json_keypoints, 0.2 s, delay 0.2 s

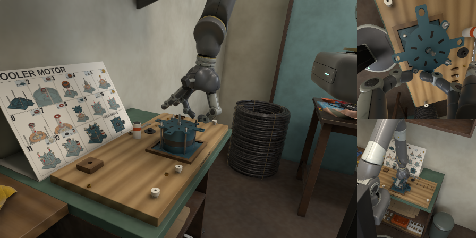R 465 -76 125, 8 -3 -100, 92 -39 8, 13, tips 0 -19 158, 30 121 160, 0 17 160, -30 122 159. Camera 305 635 379, 28 -90 -34, -95 -32 6
{"arm": {"points": [455.5, -71.8, 244.2, 449.9, -69.2, 123.3, 479.9, -82.1, 126.1], "thumb": [0.0, -19.2, 157.9], "index": [30.3, 121.4, 160.1], "middle": [0.0, 16.9, 160.0], "ring": [-30.3, 122.4, 158.6]}}

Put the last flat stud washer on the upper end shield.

{"arm": {"points": [501.7, -116.8, 251.2, 493.1, -118.0, 130.4, 526.2, -116.4, 132.6], "thumb": [0.0, -19.5, 158.0], "index": [30.3, 124.7, 157.2], "middle": [0.0, 16.9, 159.8], "ring": [-30.3, 124.6, 157.3]}}
